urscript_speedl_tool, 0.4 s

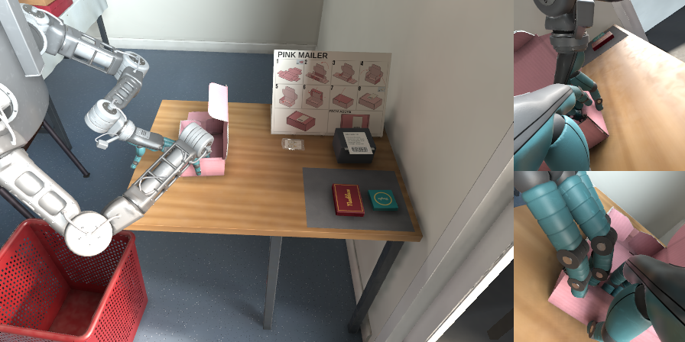R -170 836 860, 1 100 -6, -7 6 100, 18, tips 15 35 123, 21 69 125, 4 68 125, -12 67 121. L -292 797 839, 12 99 2, -99 12 -7, 96, tips 15 31 112, 21 -124 112, 4 -130 111, -12 -125 109. Base. Camera 861, 2 70 72, 100 -2 0

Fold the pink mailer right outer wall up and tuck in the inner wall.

speedl(in_tool([0.000, 0.000, 0.000, 0.00, 0.00, 0.00]), a=5) # right
rq_move(216) # right
set_thumb([0.000, -0.009, 0.002]) # right
set_index([0.000, -0.009, -0.002]) # right
set_middle([0.000, -0.002, 0.000]) # right
set_ring([0.000, 0.004, 0.001]) # right
speedl(in_tool([0.000, 0.000, 0.000, 0.00, 0.00, 0.00]), a=5) # left
rq_move(0) # left
set_thumb([0.000, 0.000, 0.000]) # left
set_index([0.000, 0.000, 0.000]) # left
set_middle([0.002, 0.010, 0.001]) # left
set_ring([0.000, 0.000, 0.000]) # left
set_base([0.000, 0.000, 0.000])
